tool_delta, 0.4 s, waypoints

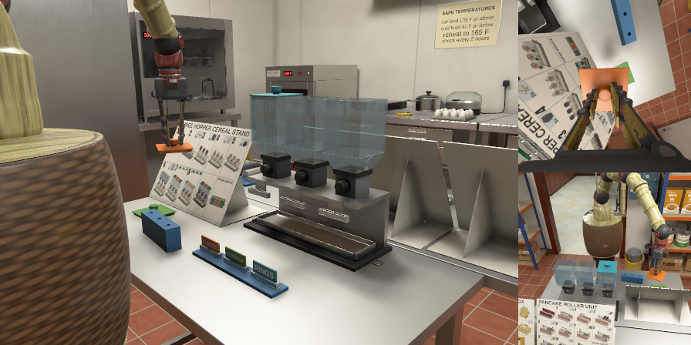R -261 193 1215, -2 100 2, -95 -1 -32, 26. Base. Camera 435, 0 24 97, 100 2 0

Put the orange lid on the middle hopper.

R576427391500500532491 B500500500
